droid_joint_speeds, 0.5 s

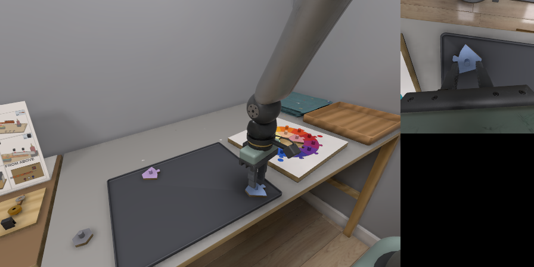R joints 6 22 7 134 -6 24 -5, 399 4 50, 0 0 -100, -20 98 0, 32. Torso joints 496. Base. Camera 95 323 437, 79 -39 -47, -47 -88 -7

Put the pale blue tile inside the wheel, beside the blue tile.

[-0.03, 0.12, -0.03, 0.01, -0.03, -0.12, 0.03, 0.78, 0.000, 0.000, 0.000, 0.000]
